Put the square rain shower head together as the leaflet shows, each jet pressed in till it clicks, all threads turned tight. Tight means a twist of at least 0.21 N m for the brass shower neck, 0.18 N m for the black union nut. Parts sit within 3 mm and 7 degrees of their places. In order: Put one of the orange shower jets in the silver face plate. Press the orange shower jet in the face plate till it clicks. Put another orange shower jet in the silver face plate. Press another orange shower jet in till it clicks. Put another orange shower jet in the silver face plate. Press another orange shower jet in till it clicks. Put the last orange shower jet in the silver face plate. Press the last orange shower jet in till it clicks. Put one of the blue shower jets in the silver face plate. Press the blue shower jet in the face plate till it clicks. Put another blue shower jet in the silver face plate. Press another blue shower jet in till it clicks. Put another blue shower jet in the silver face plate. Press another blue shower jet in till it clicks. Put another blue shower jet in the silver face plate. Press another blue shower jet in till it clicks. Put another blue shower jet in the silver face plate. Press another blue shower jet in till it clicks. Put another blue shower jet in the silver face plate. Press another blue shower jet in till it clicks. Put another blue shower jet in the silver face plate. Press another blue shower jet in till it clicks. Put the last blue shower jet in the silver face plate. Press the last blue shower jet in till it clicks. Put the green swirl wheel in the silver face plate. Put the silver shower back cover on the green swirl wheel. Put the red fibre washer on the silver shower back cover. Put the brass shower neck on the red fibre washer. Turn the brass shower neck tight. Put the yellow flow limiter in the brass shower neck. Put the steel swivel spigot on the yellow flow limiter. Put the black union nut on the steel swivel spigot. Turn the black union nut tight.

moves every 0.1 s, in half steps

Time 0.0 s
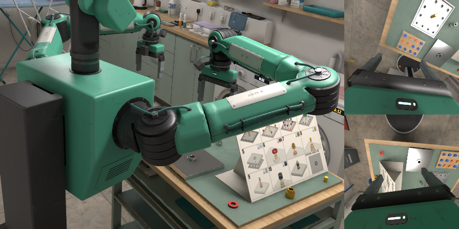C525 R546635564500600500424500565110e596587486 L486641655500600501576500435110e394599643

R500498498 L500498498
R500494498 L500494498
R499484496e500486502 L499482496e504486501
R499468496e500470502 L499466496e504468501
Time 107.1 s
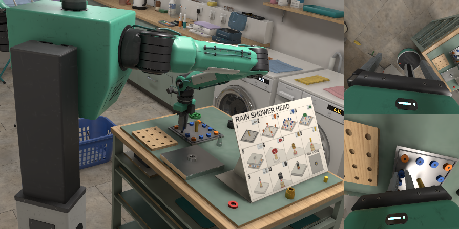C525 R526704658501600499554500584018e579604597 L398614711500600501597500474110e319571660

R500508498500502502500e495500507
R500508498500516502500
R500506498500530500500
R500506498500538500500
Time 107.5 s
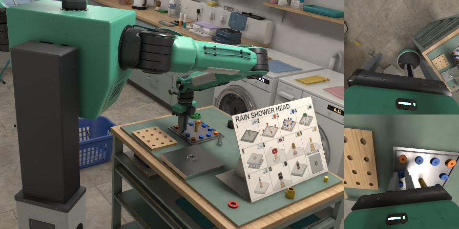C525 R526706658500600499563500577018e579605597 L398614711500600501597500474110e319571660

R499504496500536500500
R499502496500524500500
hold
hold
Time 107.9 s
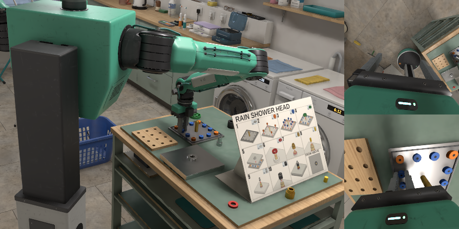C525 R526707658500600499576500565018e578606596 L397614711500600501597500474110e319571660

hold
hold
R500498498500500500510
R500498498500500500509
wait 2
R500496498
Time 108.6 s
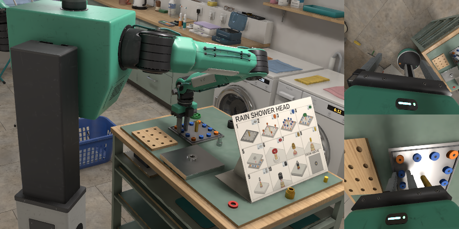C525 R526707658500600499576500565027e578606597 L398614711500600501597500474110e319571660

R500484498
R500474498
hold
R500496498
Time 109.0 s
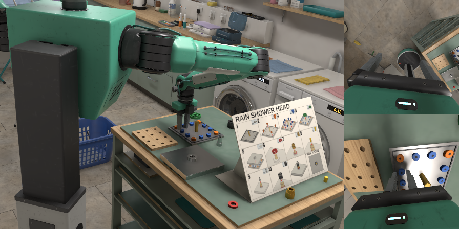C525 R526704658500600499576500565027e579604596 L398614711500600501597500474110e319571660

hold
R500502498500500500482
hold
hold
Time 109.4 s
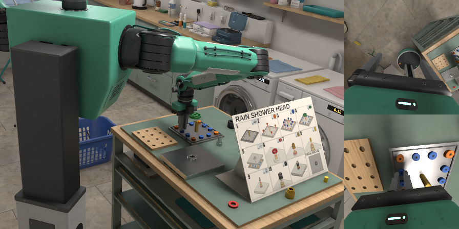C525 R526704658500600499576500565008e579605596 L398614711500600501597500474110e319571660

hold
R500502498
R500512498
R500520498
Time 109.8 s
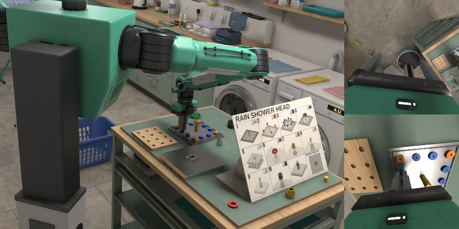C525 R526705658500600499576500565008e579605596 L398614711500600501597500474110e319571660

R500524498
R502526498
R502528498
hold
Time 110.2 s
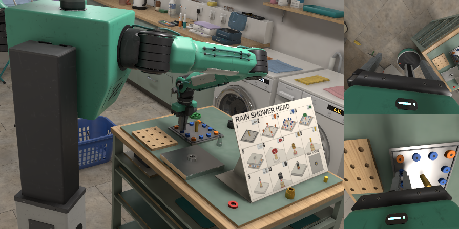C525 R526706658500600500576500565008e578606596 L397614710500600501597500474110e319571660

hold
hold
R502502498
R502478502
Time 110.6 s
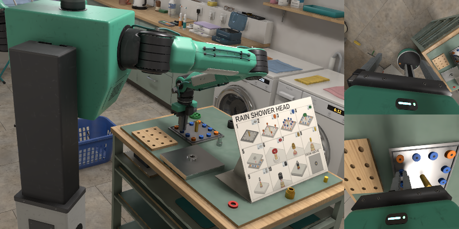C525 R526706658500600499576500565008e579606596 L397614711500600501597500474110e320571660

R507458521e500476508
R514448542502498500500
R521466567
R528490588500498500540
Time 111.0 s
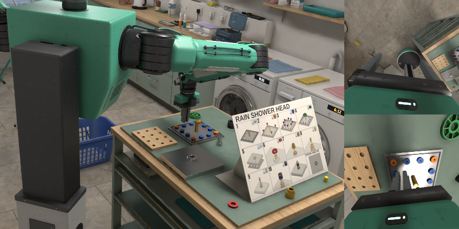C525 R529698667500600500576500566008e578602599 L397614711500600501597500474110e319571660

R531502602500498500540
R534506603500498500540
R533504601500500500539
R532504597502500500500
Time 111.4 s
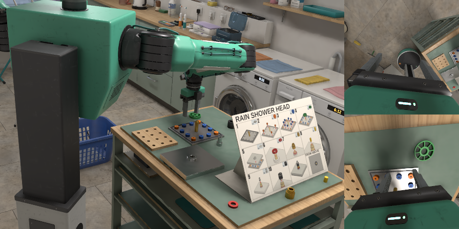C525 R536699689500600498575501566072e568605611 L398614711500600501597500474110e319571660

R529508592502498500500
R526514580
R518524551
R509530523
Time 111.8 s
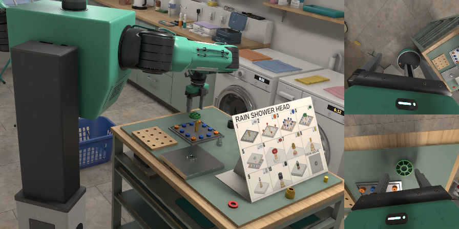C525 R541702706500600498574501567072e556610621 L397614711500600501597500474110e319571660

R503522503
R502508498
hold
hold
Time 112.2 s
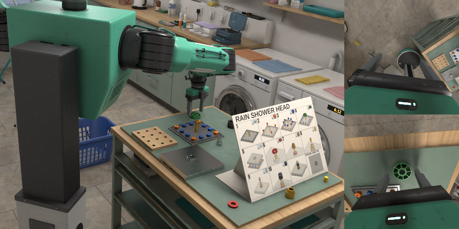C525 R542706706500600499574501567072e554612622 L397614711500600501597500474110e319571660

hold
hold
hold
R499496496
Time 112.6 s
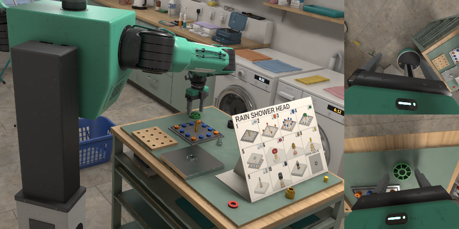C525 R542706707500600499574501567072e554612622 L397614711500600501597500474110e319571660

hold
R500496498
R500498498
hold
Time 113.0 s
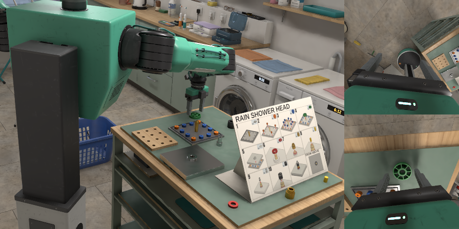C525 R541705707500600499574501567072e554612622 L397614711500600501597500474110e319571660

R502508498
R502522498
R502526498
R502516498
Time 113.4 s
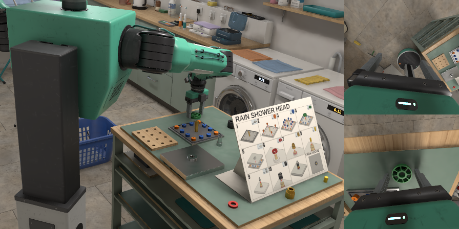C525 R542710707500600499574501567072e552615622 L397614711500600501597500474110e319571660

R502504498
hold
R499498496502500500480
hold
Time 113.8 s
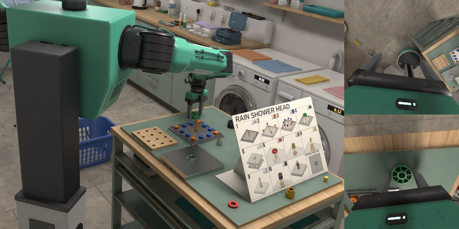C525 R542710707500600500574500567057e552615622 L397614711500600501597500474110e319571660

hold
hold
R500496498
R500490498500500500495
R501480496
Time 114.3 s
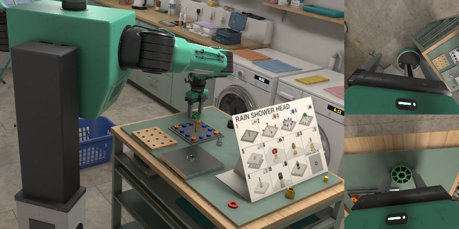C525 R542709707500600500574500567057e553615622 L397614711500600501597500474110e319571660

R501462485
R501448469e535462484
R501448440
R501456414
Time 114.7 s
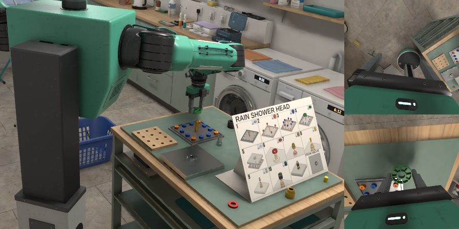C525 R542700699501600500574499567057e562607617 L397614711500600501597500474110e319571660

R500462400
R500462400
R498464400
R498466400
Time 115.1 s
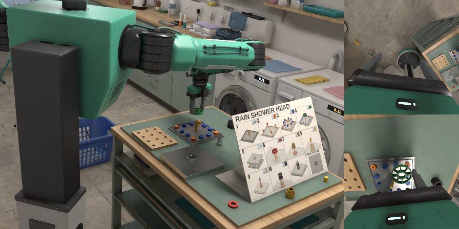C525 R542692678501600501574499567057e576600602 L398614711500600501597500474110e319571660

R499472404
R499482414
R499504443
R500522471
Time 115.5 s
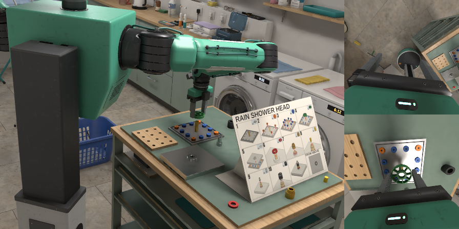C525 R542690663500600500574500567057e584597589 L398614710500600501597500474110e319571660

R500518490
R500506498e496498509
hold
hold
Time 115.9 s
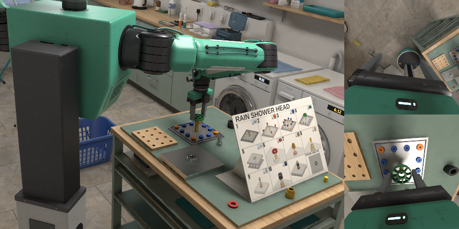C525 R542692663500600500574500567057e584598590 L398614711500600501597500474110e319571660

R499506496
R499514496500502500500
R500514498500514500500
R500508500500530500500
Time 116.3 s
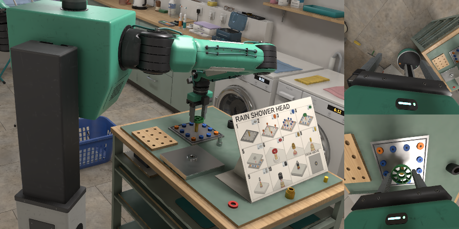C525 R542695663500600499579500561057e583599590 L398614711500600501597500474110e319571660

R500506498500538500500
R500506498500536500500
R500504498500524500500
hold
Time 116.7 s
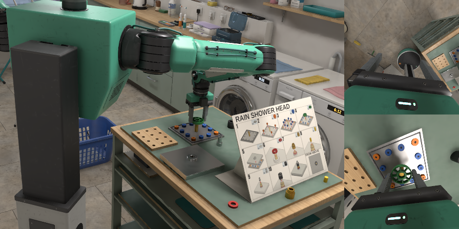C525 R542696663500600499590500543057e583600590 L398614711500600501597500474110e319571660

hold
hold
R500524498
R500548498
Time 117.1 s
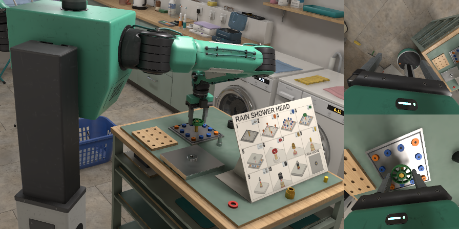C525 R542700663500600499590500543057e583601590 L397614711500600501597500474110e319571660

R499556496
R498546498
R499526496
hold
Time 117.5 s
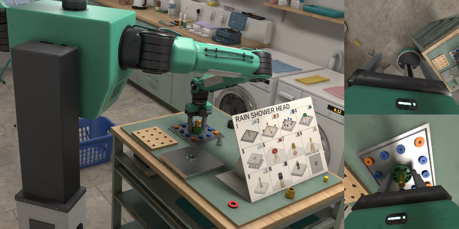C525 R542708663500600499590500543057e581606592 L398614711500600501597500474110e319571660

hold
R498498498
R498498498500500500515
hold
hold
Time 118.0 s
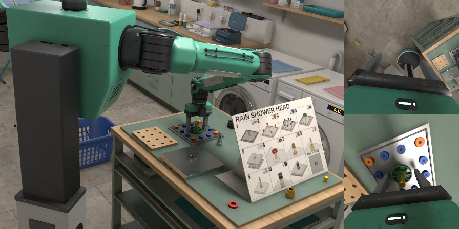C525 R541708663500600499590500543072e581606592 L398614711500600501597500474110e319571660

hold
R500494498
R500474498
R500450498e506472499
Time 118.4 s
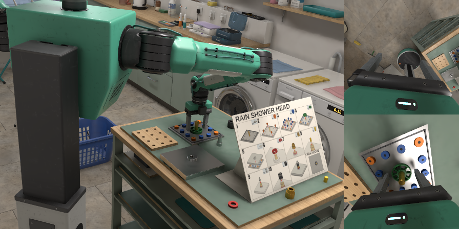C525 R541705663500600499590500543072e581605592 L398614711500600501597500474110e319571660

R500436498
R500436492
R497442470500492500500
R495452442500484500500
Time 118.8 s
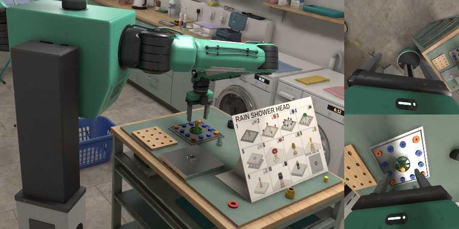C525 R541692659500600500588500547072e584598588 L397614711500600501597500474110e319571660

R492476412500482500500
R490498394500484500484
R488508386500482500500
R488510386500482500500e519494432
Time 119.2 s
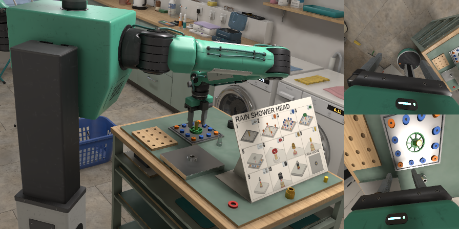C525 R539691637500600500581500558056e590597573 L398614711500600501597500474110e319571660

R488510386498482500500
R489508388498484500500
R488508386498484500500
R488510386500482500500
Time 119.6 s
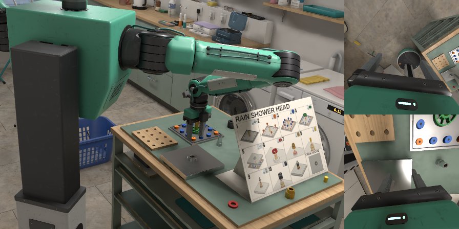C525 R537693617500600500575500566056e594596556 L398614711500600501597500474110e319571660

R488514392500482500500
R488520402500484500500
R491528434500486500500
R497532468498490500500
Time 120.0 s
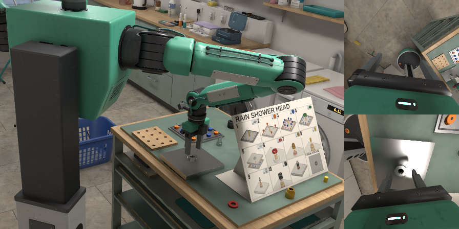C525 R535698596500600500565500576056e594596542 L398614710500600501597500474110e319571660

R500522492
R498508498
Re502494510
hold
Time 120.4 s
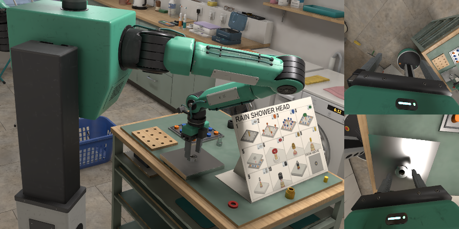C525 R535700596500600499565500576056e594597544 L398614711500600501597500474110e319571660

hold
hold
R500516500
R498530500502500498500
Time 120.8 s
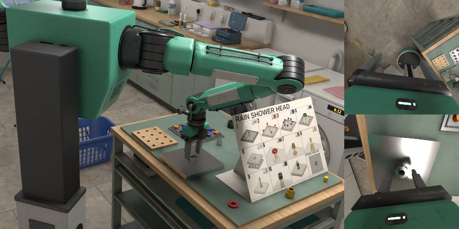C525 R535702596500600499565500576056e594597545 L398614711500600501597500474110e319571660

R498526500
R498510498500500500500
hold
hold
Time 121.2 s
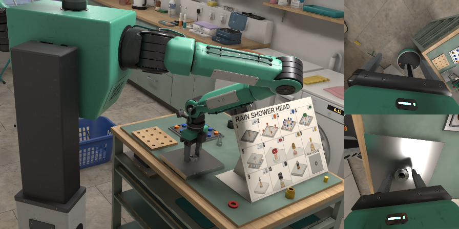C525 R535705596501600499565500576056e594598547 L398614711500600501597500474110e319571660

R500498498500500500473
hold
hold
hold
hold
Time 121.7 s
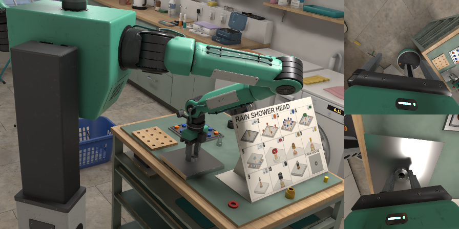C525 R535705596501600499565500576038e594598547 L398614711500600501597500474110e319571660

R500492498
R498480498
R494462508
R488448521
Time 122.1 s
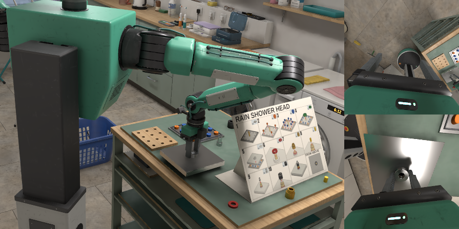C525 R534700598501600499565500576039e594597546 L398614711500600501597500474110e319571660

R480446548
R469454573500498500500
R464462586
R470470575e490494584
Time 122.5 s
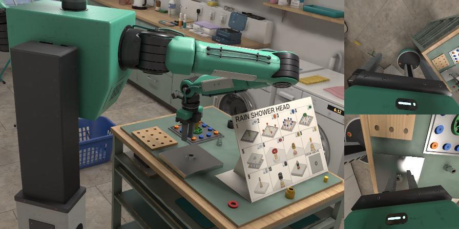C525 R528691613501600499564500577029e593597557 L398614711500600501597500474110e319571660

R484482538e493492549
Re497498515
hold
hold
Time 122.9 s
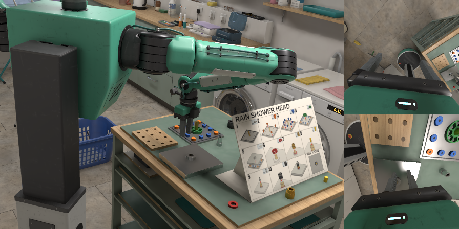C525 R527689616501600499564500577029e593596563 L398614711500600501597500474110e319571660

hold
hold
R507498478500500500527
R518502453
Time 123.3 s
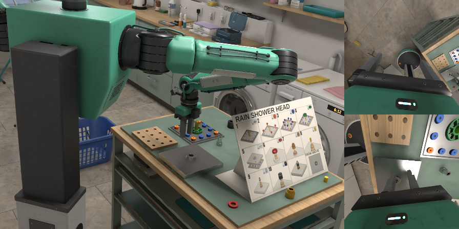C525 R528690613501600499564500577044e593596561 L398614711500600500597500474110e319571660

R527522430
R530544424
R522550444
R510542473
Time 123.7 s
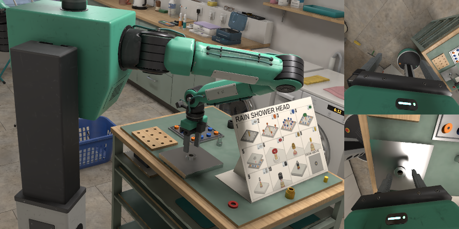C525 R534698600500600500564500577056e594597548 L398613710500600501597500474110e319571660

R502524491
R500508498
L497498497
R497498497
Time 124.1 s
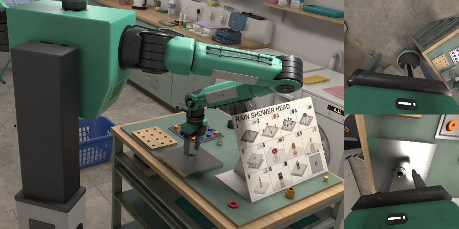C525 R534700600501600499564500577056e594598548 L398614711500600501597500474110e319571660

R497500495
R498516492
R497528488
R498524490
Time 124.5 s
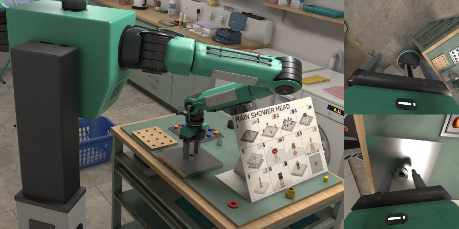C525 R533704598501600499564500577056e594599549 L398614711500600501597500474110e319571660

R499510494
hold
hold
R500498498502500500473
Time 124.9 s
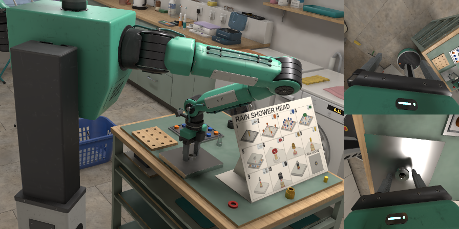C525 R534705598501600499564500577055e594600549 L398614711500600501597500474110e319571660

hold
hold
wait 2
R498490498
R498480500
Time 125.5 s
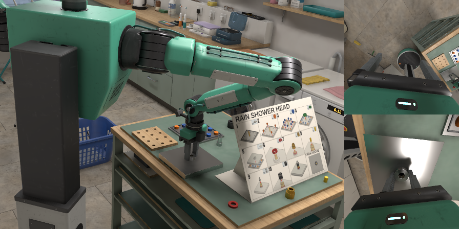C525 R534705598501600500564500577038e594599548 L398614711500600501597500474110e319571660

R495462507
R490450519e499482515
R480448546e500486543
R471452570
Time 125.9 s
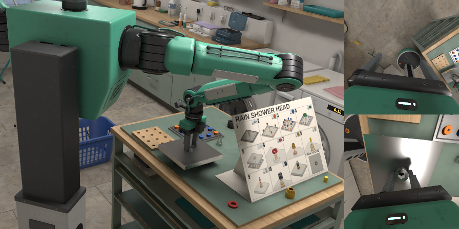C525 R532696603501600500564499577038e594596551 L398614710500600501597500474110e319571660

R465458582
R466460584
R466460584
R467462581
